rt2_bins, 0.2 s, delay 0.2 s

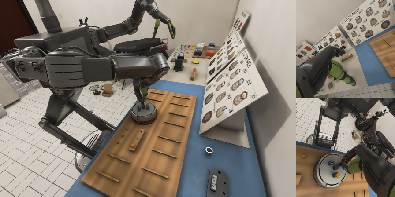R 443 -63 104, 1 -1 -100, -86 52 -1, 5, tips 13 36 125, 23 55 125, 5 57 125, -10 43 56, -22 41 51. L 495 292 317, 0 0 -100, -100 0 0, 96, tips 15 12 123, 21 -106 124, 4 -106 125, -13 -107 122, -28 -104 102. Base. Camera 624 -566 505, -23 77 -60, 97 24 -7

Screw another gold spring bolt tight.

0 128 128 128 129 128 42 255 128 128 128 128 128 128 128 128 128 128 128 128 128 128 128 128 128 128 128 128 128 0 128 128 128 128 128 128 128 128 128 128 128 128 128 128 128 128 128 128
